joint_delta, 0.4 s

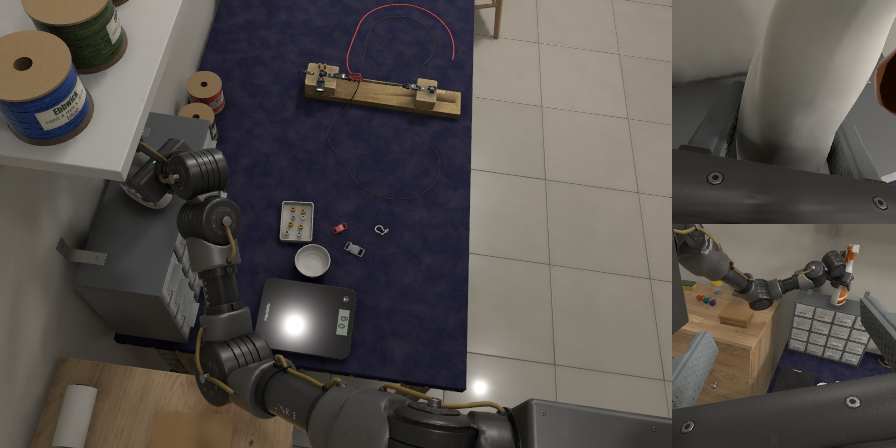R joints 59 33 -18 120 -63 34 -114, 415 -79 649, -23 97 -7, 91 24 34, 110. L joints 21 43 17 90 8 -84 33, 519 773 391, 33 71 -62, 91 -42 0, 56. Torso joints 891. Camera -13 397 1295, 47 0 -88, 13 -99 6

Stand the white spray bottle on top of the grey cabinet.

R499501501501500500500500 L488498496499507511506490
